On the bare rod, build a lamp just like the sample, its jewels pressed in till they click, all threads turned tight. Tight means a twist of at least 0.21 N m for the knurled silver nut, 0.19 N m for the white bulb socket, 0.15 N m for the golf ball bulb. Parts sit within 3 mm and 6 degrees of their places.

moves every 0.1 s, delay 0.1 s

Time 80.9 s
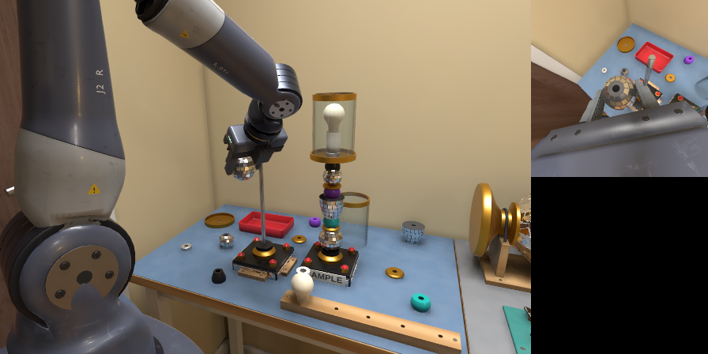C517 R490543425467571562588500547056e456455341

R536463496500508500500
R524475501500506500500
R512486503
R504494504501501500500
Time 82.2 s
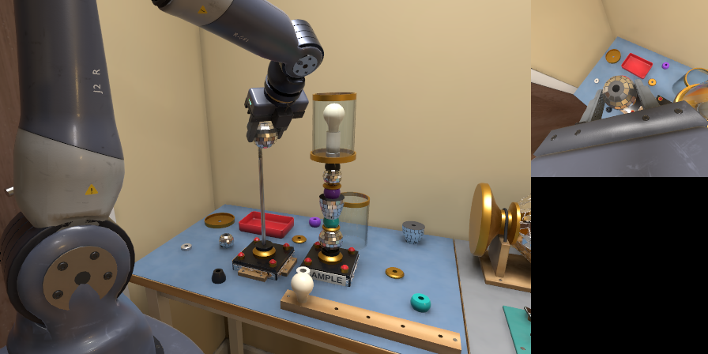C517 R496532435472571565592500539056e458455344

R495502510
R499501504
R500502501
R500503499
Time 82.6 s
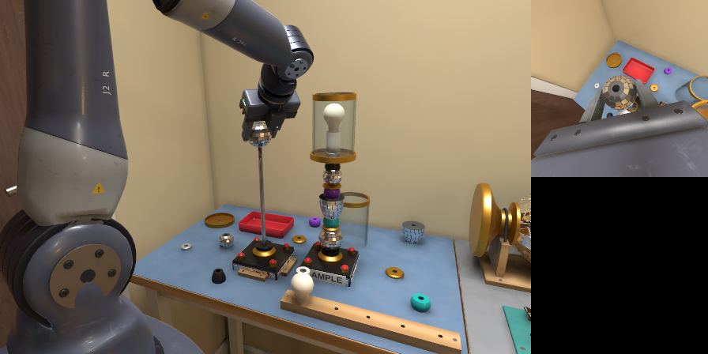C517 R495533439473571565592500539056e458455345

R500505499
hold
hold
hold
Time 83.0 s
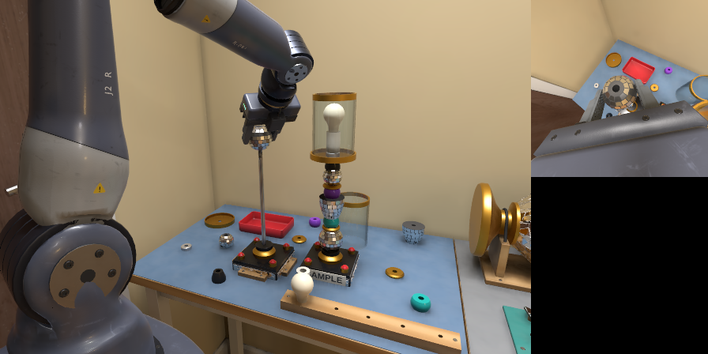C517 R495534439472571565592500539056e459455346

R500513499
R500527499
R500539500
R500546500
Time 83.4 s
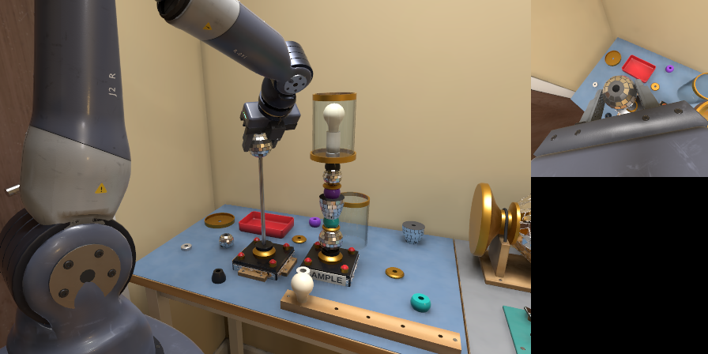C517 R495542439473571565592500539056e462457350

R500551500
R500552500
R500553500
R500552499
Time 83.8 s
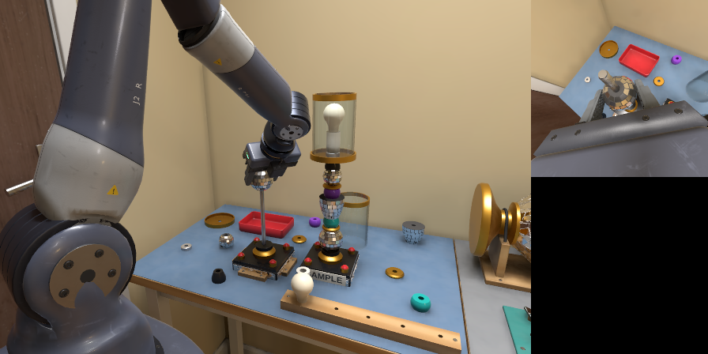C517 R495565440473571565592500539056e473463361

R500548499
R500544500
R500538500
R500532499
